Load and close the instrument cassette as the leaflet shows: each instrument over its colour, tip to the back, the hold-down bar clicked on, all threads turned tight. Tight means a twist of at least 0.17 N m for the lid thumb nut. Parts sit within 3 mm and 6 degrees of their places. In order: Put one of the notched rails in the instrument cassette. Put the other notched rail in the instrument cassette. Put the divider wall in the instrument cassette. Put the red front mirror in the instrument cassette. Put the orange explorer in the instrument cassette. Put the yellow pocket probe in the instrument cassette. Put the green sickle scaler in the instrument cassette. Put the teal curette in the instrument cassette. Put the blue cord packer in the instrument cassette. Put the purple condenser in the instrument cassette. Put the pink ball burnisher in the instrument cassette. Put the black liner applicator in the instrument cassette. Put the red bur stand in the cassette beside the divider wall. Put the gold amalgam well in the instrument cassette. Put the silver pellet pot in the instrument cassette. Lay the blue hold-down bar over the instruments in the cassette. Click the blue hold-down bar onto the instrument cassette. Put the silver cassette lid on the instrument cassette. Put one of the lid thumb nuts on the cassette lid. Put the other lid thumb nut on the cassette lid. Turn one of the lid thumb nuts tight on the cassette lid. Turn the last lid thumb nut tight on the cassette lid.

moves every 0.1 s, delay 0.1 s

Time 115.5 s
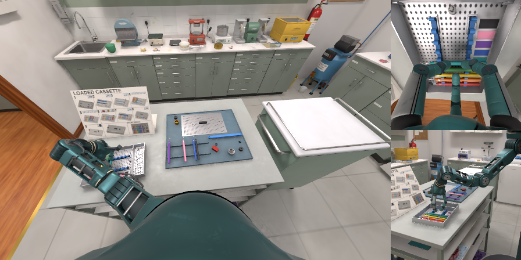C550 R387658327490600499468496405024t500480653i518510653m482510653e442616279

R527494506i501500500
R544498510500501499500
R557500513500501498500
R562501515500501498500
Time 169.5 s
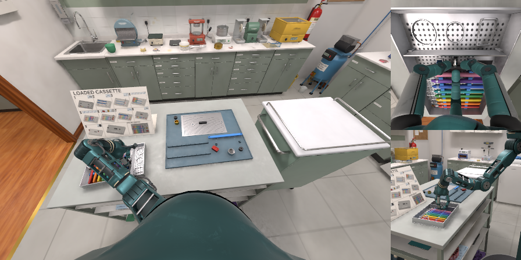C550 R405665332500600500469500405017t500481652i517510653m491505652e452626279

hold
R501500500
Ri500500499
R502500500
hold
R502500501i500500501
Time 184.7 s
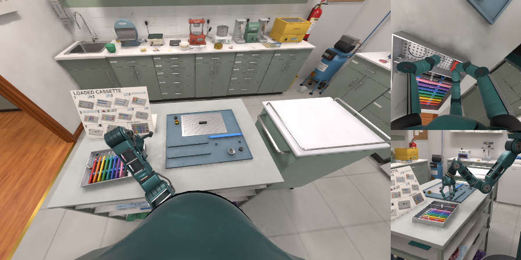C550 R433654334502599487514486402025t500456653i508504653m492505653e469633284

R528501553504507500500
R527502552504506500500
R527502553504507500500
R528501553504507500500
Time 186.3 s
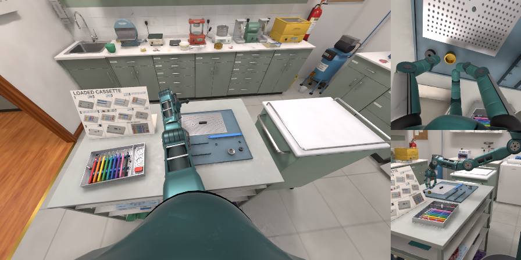C550 R469656401500600500485500401025t500456653i508504653m492505653e482601320

hold
R499509498
R499517497
R499518497
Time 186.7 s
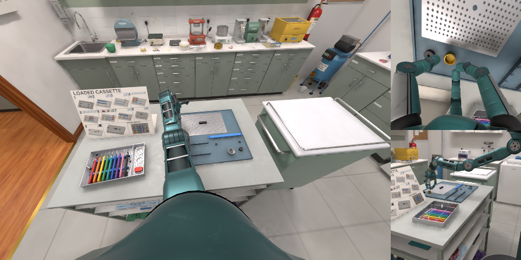C550 R468659401500600500485500401025t500456653i508504653m492505653e482602319

R500515499
R500512501
R501509503
R501505502
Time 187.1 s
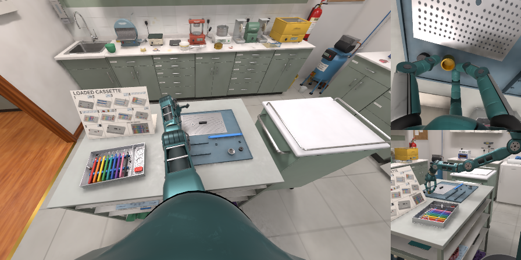C550 R468665401500600500485500401025t500456653i508504653m492505653e482601320

hold
hold
hold
Rt500505500
Rt500503501
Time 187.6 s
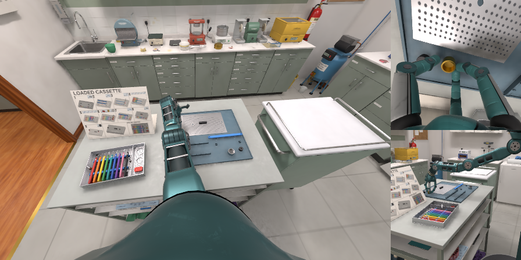C550 R468666401500600500485500401024t500457653i508504653m492505653e482601320

Rt500503501
Rt500503501
Rt500505500
Rt500505500
Rt500506499
Rt500506499
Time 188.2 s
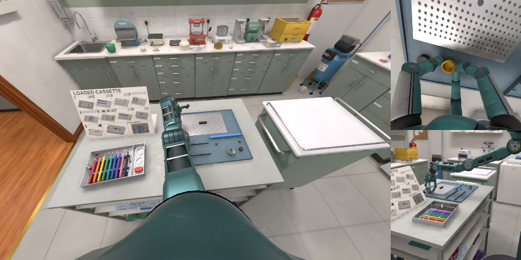C550 R468665401500600500485500401021t500462654i508504653m492505653e482601320

Rt500506499i499499500m502499499
Ri498499499
Ri497498499m503498498
Rm504498498
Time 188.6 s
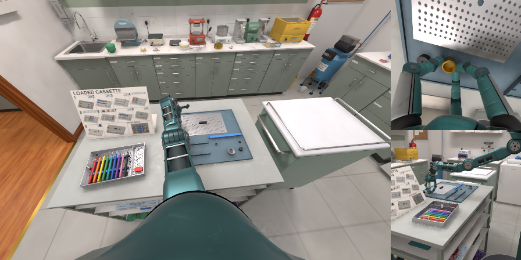C550 R468665401500600500485500401020t500463654i508505653m492505653e482601320

R500498500
R500486500
R499473499
R495471492499500500500
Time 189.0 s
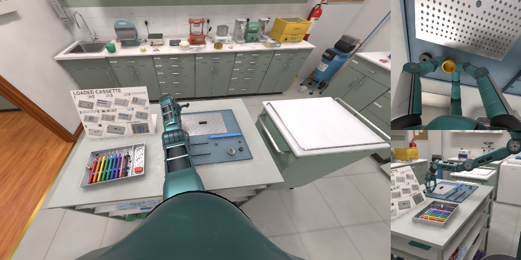C551 R468660401500600500485500401020t500463654i508504653m492504653e482602319

R489477483498499500500
R478487467498497500500
R468495453497496500500
R464500447496495500500
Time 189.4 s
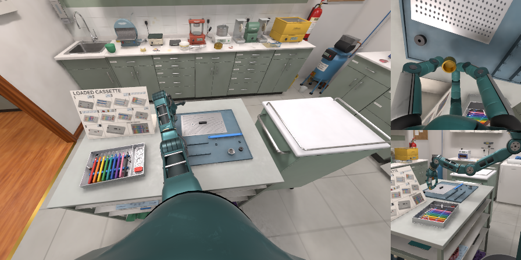C551 R461653390500600498488498401020t500463654i508504653m492504653e479609314

R464500446495495500500
R464500446495495500500
R464500446495495500500
R464501447496495500500
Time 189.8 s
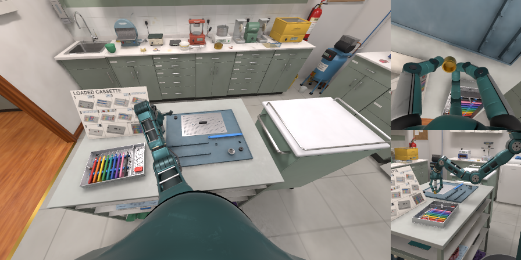C550 R446653367500600493495493400020t500463654i508504653m492504653e473621302

R464500447496495500500
R464500446495495500500
R465500448495496500500
R471500457496496500500
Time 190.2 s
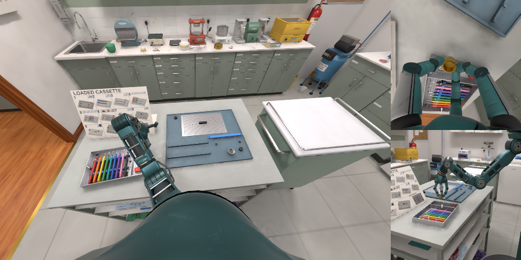C550 R430653344501599488503488401020t500463654i508504653m492504653e466627291

R478500468497497500500
R488500483
R496500495
hold
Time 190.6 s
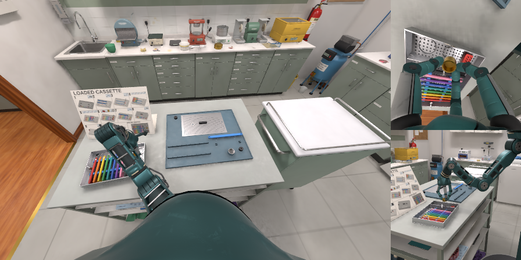C550 R422653332501599485506485401020t500463654i508504653m492504653e462629284

hold
R501506501
R500512500
R500515500500500501500
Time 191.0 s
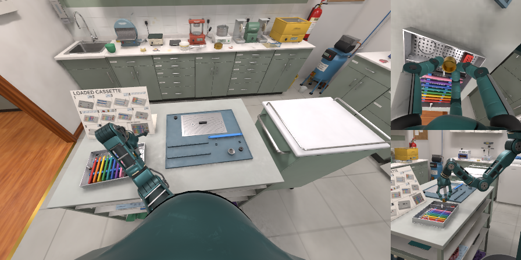C550 R422656332501599484506484401020t500463654i508504653m492504653e462630284

R500515500
R501514501
R500512500
R500510500
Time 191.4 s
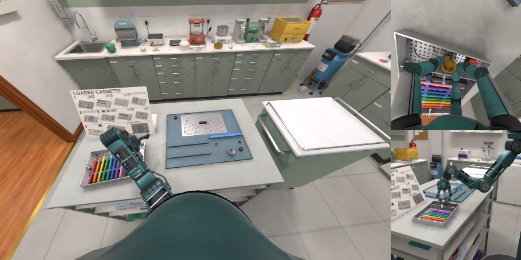C550 R422661332500599484506484401020t500463654i508504653m492504653e464631282

R500508500
R500506500
R500505500
R500503500
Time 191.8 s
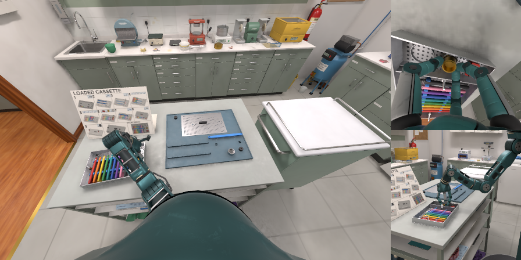C550 R422665332500599484506484401020t500463654i508504653m492504653e465633281

R500502500
hold
hold
Rt500495500i499500499m501500500
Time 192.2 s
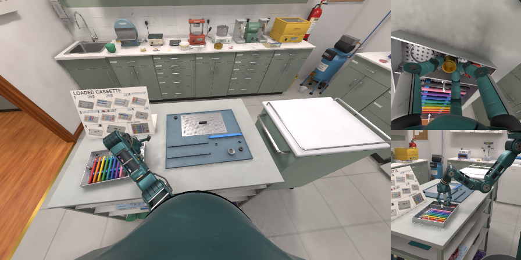C550 R422665333500599484506484401020t500463654i508504653m492504653e465633281

hold
Ri500500499
Rt500495500m502499499
Ri499499499
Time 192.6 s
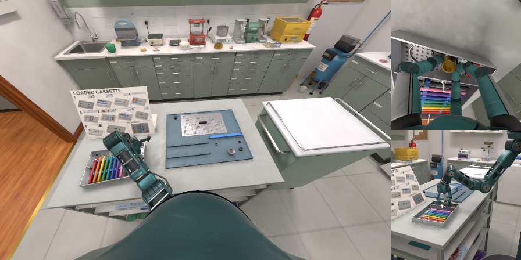C550 R422665332500599484506484401024t500458654i508505653m492504653e465633281

Ri498499499
R500500500i497498499m502499498
Ri498499500
Ri498499500
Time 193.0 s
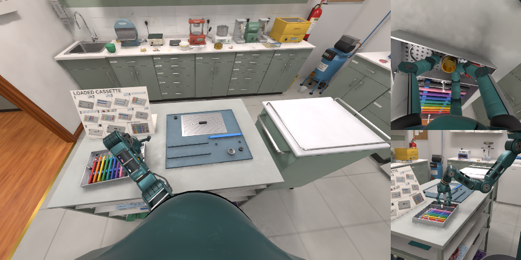C550 R422665332500599484506484401024t500455654i507504652m493504652e465633281

hold
Rm502499500
hold
hold
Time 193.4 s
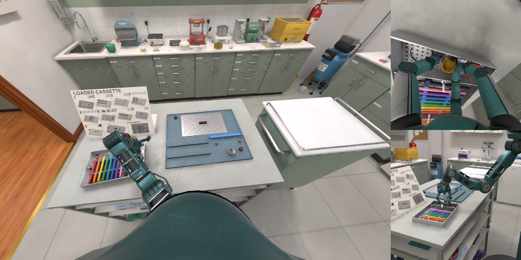C550 R422665332500599484506484401024t500455654i507504653m493504652e465633281

R500499500
R500497499
R500493499t500501500i500500499m499500500
R500488500t500501499
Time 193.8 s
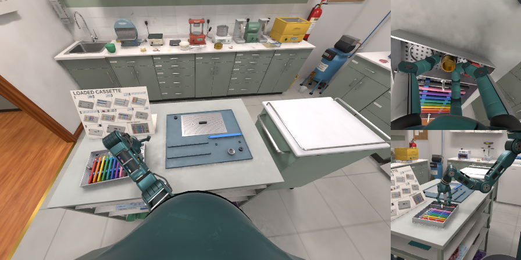C550 R422664332500599484506484401024t500455654i507504653m493504653e465633281

R500482500t500502499
R500479500
R500485500
hold
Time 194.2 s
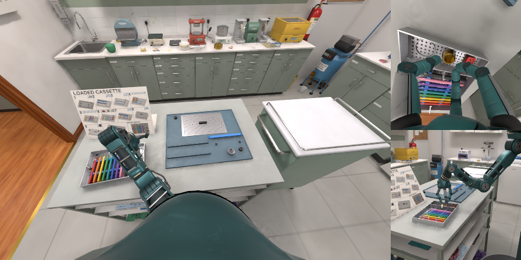C550 R422657332500599485506485401024t500457653i508504652m492505653e463630283

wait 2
Rt500502501i502501500
hold
Rt500502501i502501500
Rt500502501i502501500
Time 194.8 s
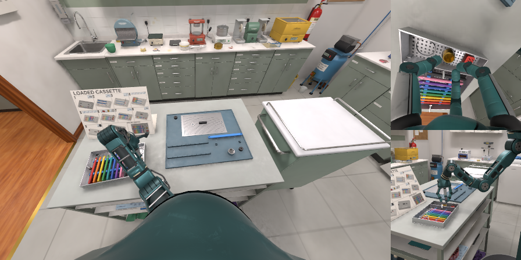C550 R422657332500599484506484401024t500460654i510506652m492504653e463630283

Rt500502501i502501500
Rt500502501i502501500
Rt500503501i502501500
Ri502501500
Rt500503501i502501500
Rt500503501i502501500
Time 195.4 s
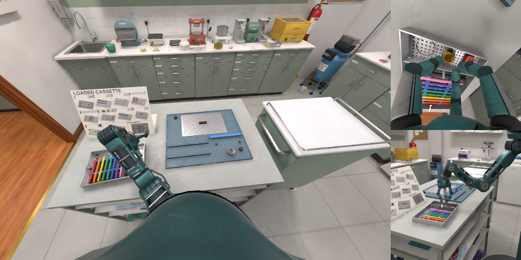C550 R422657332500599484506484401023t500463655i512507652m492504653e463630283

Ri502501500
Rt500503501i502501500
R503499500t500506501i503502500
R517493502500503500500t500506500
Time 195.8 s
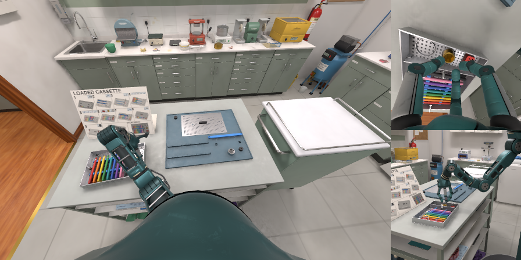C550 R422656332500599484506484401023t500466657i514508652m492504653e463630283

R534489505501507499500t500508500i503502500
R551493508501511499500t500508499i503502500
R562498509502513499500t500508499i503502500
R565501509502514499500t500509498i504502500
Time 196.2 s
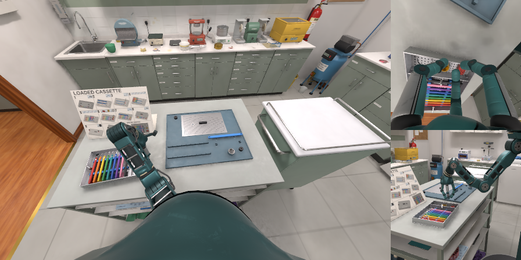C550 R436653334499599486496486401019t500474657i517510652m492504653e469633284

R565502509502515498500t500509498i504502500
R565502510502515498500t500509498i505503501
R565502510501514498500t500508498i505503501
R565502510501514498500t500506498i505503501
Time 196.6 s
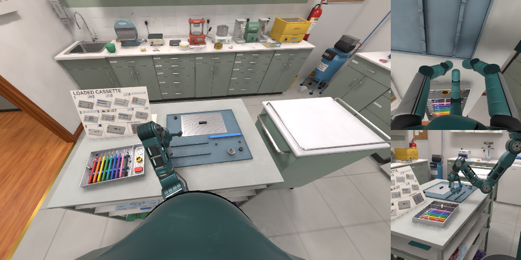C550 R464654338498599490474489404016t500485654i521512652m492504653e482638283

R565502510502514498500i505503501
R565501509502514498500t500502499i505503500
R565501509502514498500i505503500
R565501510503514498500i504503500
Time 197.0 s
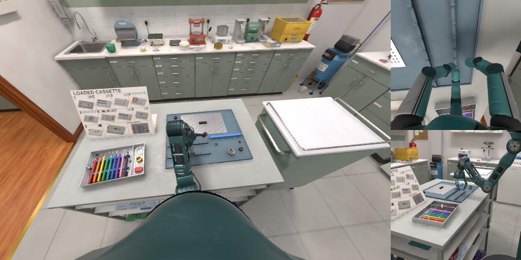C550 R493655342497600492454492411016t500491653i527516653m492504653e494640283

R565502510503514498500i505503500
R564501510502514498500i505503500
R565501510502514498500i505503500
R565502511502514498500i505503500
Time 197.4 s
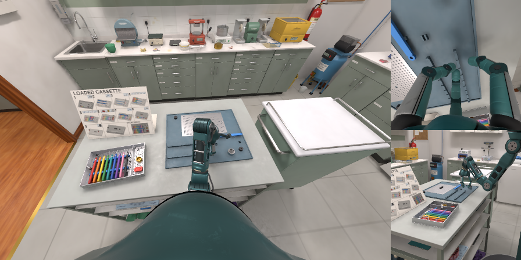C550 R521655346498600496436495423021t500491653i533519653m492504653e505639285

R563501510502514498500i505503500
R552501508502512498500i505503500
R538501506502508498500i505503500
R520500504502504499500i505503500
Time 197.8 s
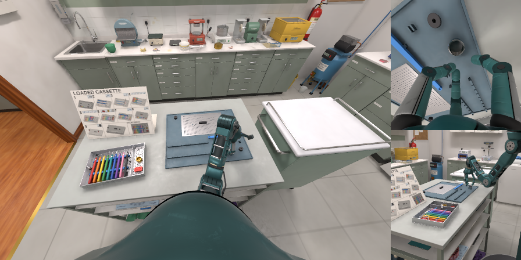C550 R548656350499600498422498438025t500491653i538522653m492504653e516636289

R506499502501502499500i505503499
hold
hold
hold
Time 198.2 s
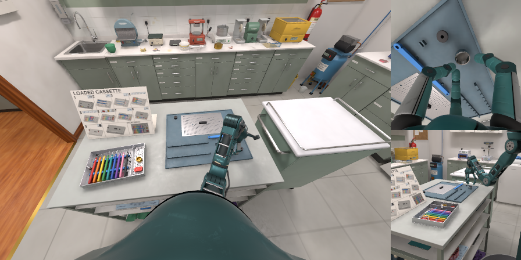C550 R553656351500600500419500441029t500491653i544525652m492504653e519635289

hold
R499509502
R499517503
R499518502
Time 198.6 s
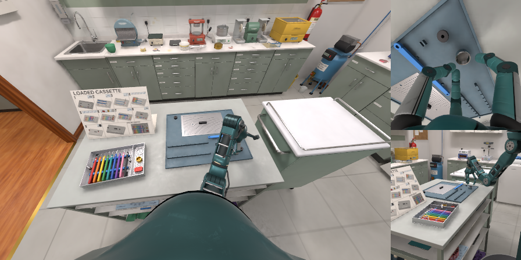C550 R553659351500600500419500441030t500491653i545526652m492504653e518636288

R499515501
R500512499
R500509497
R500505498
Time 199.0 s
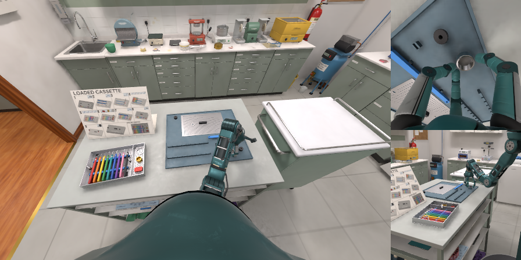C550 R553664352500600500419500441030t500491653i545526652m492504653e517637287

hold
hold
hold
Ri494497500
hold
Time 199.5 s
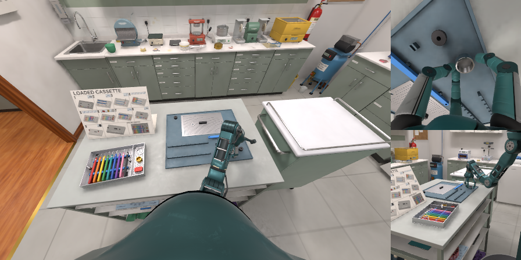C550 R553666351500600500419500441030t500491653i545526652m492505653e517637286

Ri494497500
Ri495497500
Rt500501500i495497500
Rt500502500m501499500
Rt500503499m502499499
Rm503498499
hold
Rm502499499
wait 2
R500486500
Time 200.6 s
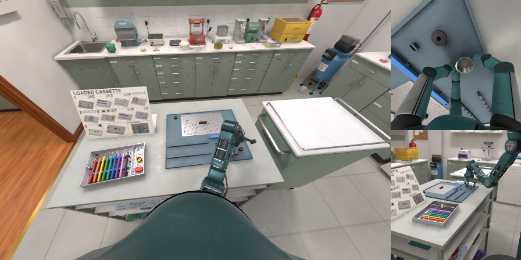C550 R553665351500600500419500441026t500492653i540523653m492504653e517637286

R499472500
R492470500500499500500
R481477500500498500500
R462487500501496501500
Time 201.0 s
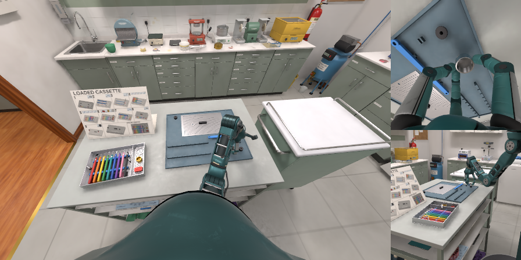C550 R550655351500600500420500440026t500492653i540523653m492504653e517635289

R445495501502495501500
R437499500502494501500
R437500500501494501500
R437500500501494501500
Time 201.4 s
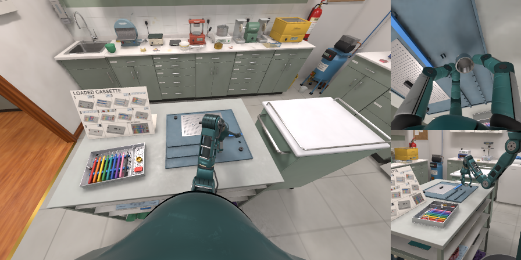C550 R527653351499600503425502434026t500492653i540523653m492504653e508637288

R438500500502494501500
R438500500502494501500
R438500500501494501500
R437499501502494502500
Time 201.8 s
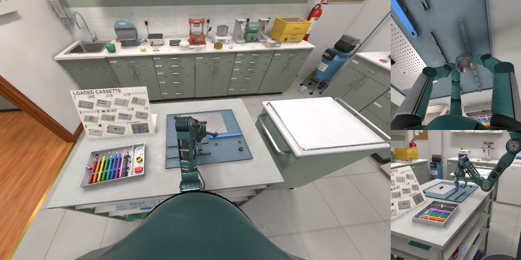C550 R499653352498600506431503427026t500492653i540523653m492504653e496639286

R437499501502495502500
R438500500501495501500
R438499500502494501500
R438499500502494501500
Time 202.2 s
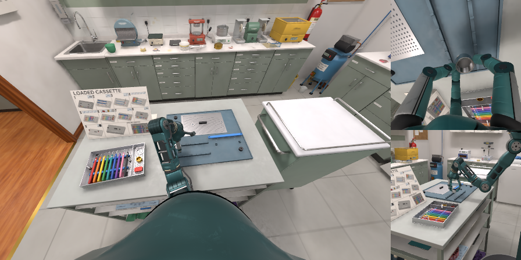C550 R471653352496600508437504422026t500492653i540523653m492504653e485637286

R438499500502494502500
R438499500502494502500
R437499500502494501500
R438499500502494501500
